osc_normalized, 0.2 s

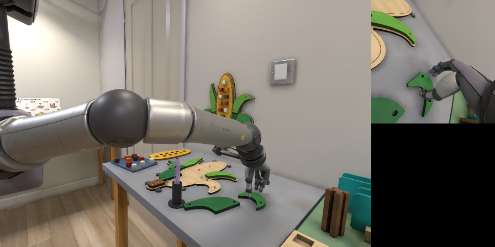R 594 -417 24, 0 0 -100, 100 7 0, 46, tips 12 10 105, 20 69 105, 6 69 105, -8 34 55. Base. Camera 99 -676 286, 65 75 -13, 76 -65 2

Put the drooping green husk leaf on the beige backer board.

[-0.001, -0.005, -0.037, 0.000, 0.000, 0.000, -0.16, 0.000, 0.000, 0.000, 0.000, 0.000, 0.000, 0.000, 0.000, 0.000, 0.000, 0.000, 0.000, 0.000, 0.000, 0.000]
